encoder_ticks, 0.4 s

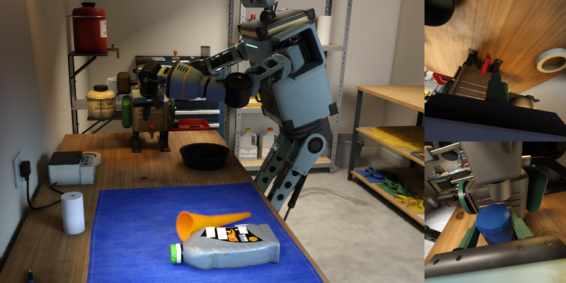R joints 76 30 -57 60 -52 72 -86, 581 -109 941, -6 94 -35, 100 7 0, 63. L joints 83 35 -52 67 86 -85 123, 616 228 953, 8 -49 -87, 99 16 0, 0. Torso joints 460. Base. Camera 685 1890 1353, -19 -94 -29, -98 19 2
2910,2390,1400,2735,1451,2863,1067,63,2998,2444,1462,2816,3031,1081,3451,0,460,0,0,2048

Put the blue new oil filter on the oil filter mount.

2910,2393,1398,2732,1450,2866,1073,53,2999,2442,1461,2813,3030,1080,3450,0,460,0,0,2048
